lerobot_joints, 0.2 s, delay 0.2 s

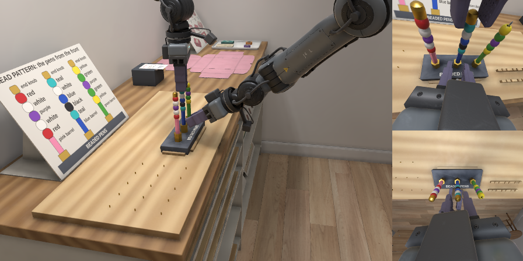R joints 54 13 -97 91 -74 -35 157, 324 -15 186, 0 0 -100, 14 -99 0, 27. L joints -26 -2 -37 76 26 6 -2, 292 -6 86, 82 -20 -53, -23 -97 0, 26. Torso joints 745. Base. Camera 65 935 502, 21 -88 -42, -98 -21 -4
{"right_j1.pos": 54.4, "right_j2.pos": 13.2, "right_j3.pos": -96.8, "right_j4.pos": 90.7, "right_j5.pos": -74.5, "right_j6.pos": -34.8, "right_j7.pos": 156.6, "right_grip.pos": 29, "left_j1.pos": -26.3, "left_j2.pos": -2.2, "left_j3.pos": -37.2, "left_j4.pos": 75.5, "left_j5.pos": 25.9, "left_j6.pos": 6.3, "left_j7.pos": -1.7, "left_grip.pos": 28, "t1.pos": 745.4, "forward.pos": 0.0, "left.pos": 0.0, "turn_left.pos": 0.0}

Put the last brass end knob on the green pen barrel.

{"right_j1.pos": 54.4, "right_j2.pos": 13.2, "right_j3.pos": -96.8, "right_j4.pos": 90.7, "right_j5.pos": -74.5, "right_j6.pos": -34.8, "right_j7.pos": 156.7, "right_grip.pos": 29, "left_j1.pos": -26.7, "left_j2.pos": -0.6, "left_j3.pos": -38.5, "left_j4.pos": 76.3, "left_j5.pos": 26.2, "left_j6.pos": 6.2, "left_j7.pos": -1.0, "left_grip.pos": 28, "t1.pos": 745.2, "forward.pos": -0.1, "left.pos": 0.0, "turn_left.pos": 0.0}
